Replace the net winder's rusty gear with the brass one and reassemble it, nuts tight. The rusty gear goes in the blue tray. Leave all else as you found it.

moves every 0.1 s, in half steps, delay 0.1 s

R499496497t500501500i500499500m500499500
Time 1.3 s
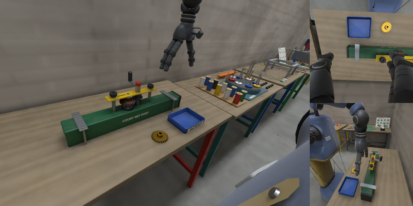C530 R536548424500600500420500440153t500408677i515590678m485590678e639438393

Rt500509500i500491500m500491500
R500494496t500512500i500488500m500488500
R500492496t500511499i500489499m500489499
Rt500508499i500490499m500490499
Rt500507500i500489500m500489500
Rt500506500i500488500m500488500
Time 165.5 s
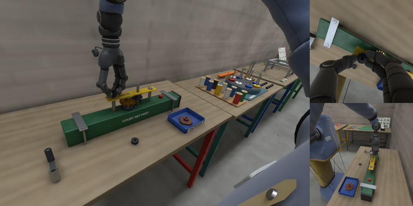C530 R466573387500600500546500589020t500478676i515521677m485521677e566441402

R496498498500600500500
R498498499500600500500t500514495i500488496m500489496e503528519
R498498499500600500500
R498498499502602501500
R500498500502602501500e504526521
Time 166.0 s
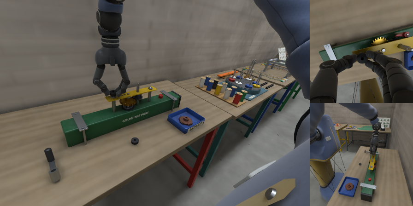C530 R466573388501600500597499526020t500478676i515521677m485521677e566446406

R500498500500602500500
R500498500500602500500e502524516
R500498500500602500500
R501498498502602501500
R501498498502600501500t500514495i500489497m500490497e504524517
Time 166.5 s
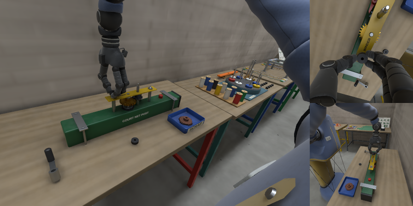C530 R466573388501600500578499438021t500478676i515521677m485521677e567452410

R503498499500600500500t500513495
R503498499500602500500e503522514
R503498499500602500500
R502498496500600500500e502522512
R502498496500600500500t500512496i500490497m500491497
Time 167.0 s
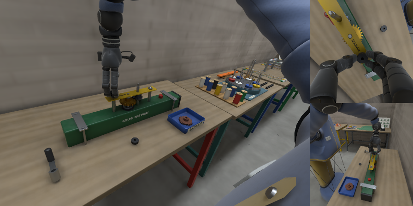C530 R466573389500600500498500400021t500478676i515521678m485521677e568458414

R502498496500602500500
R502498496500602500500t500511496e502522512
R502498494500600500500i500491497
R500498494500598500500m500492497
R500498494500594500500e499516508
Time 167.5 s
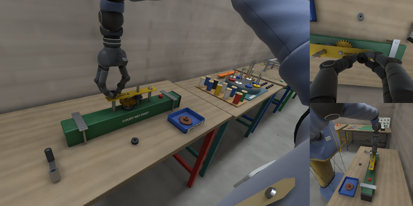C530 R467573388500600500419500441021t500478676i515521678m485521677e569463417

R500498494501592498500e497484492
R500498494501594498500e498480490
R499498493502596501500
R500498496502596501500e502518510
R500498496500596500500t500512496i500490497m500491497
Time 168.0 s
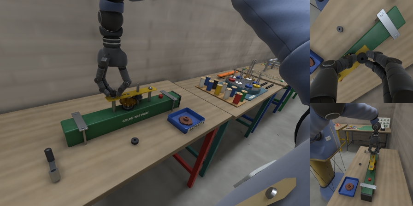C530 R467573388501600500403501523021t500478676i515521678m485521677e568463417

R498498495500588500500t500508497i500493498m500494498e500514506
R498498495500558500500t500502500i500498500m500498500e502500501
R500498496500516500500t500499500i500501500m500501500e502478490
R499498497500464500500t500498500i500502500m500502500e504468484
R501498498500428500500t500496500i500503500m500504500
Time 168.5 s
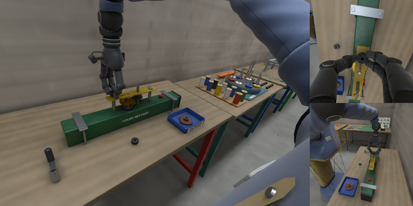C530 R467573387501600500432501574023t500477677i515522678m485522677e568463416

R501498498500410500500t500495500i500505500m500505500e503484493
R500498500500406500500t500495500i500505500m500506500
R500498500500404500500m500503501e502482490
R500498500500402500500
R498496499500402500500
